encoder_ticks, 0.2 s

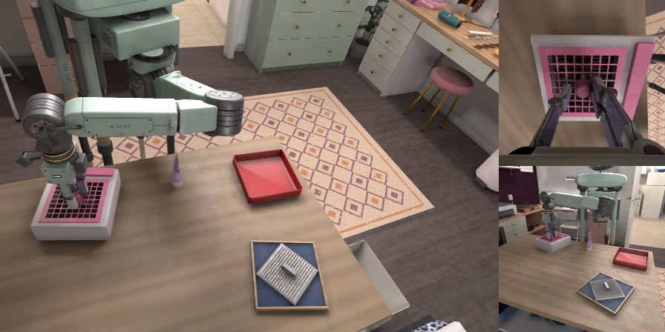R joints -1 108 76 116 68 94 10, 427 -358 85, 0 0 -100, -78 62 0, 36. Torso joints 504. Base. Camera 997 -475 790, -40 56 -73, 69 71 16
2034,3278,2910,3370,2817,3119,2166,36,504,0,0,2048

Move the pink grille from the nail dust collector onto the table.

2033,3275,2910,3368,2814,3119,2168,0,504,0,0,2048
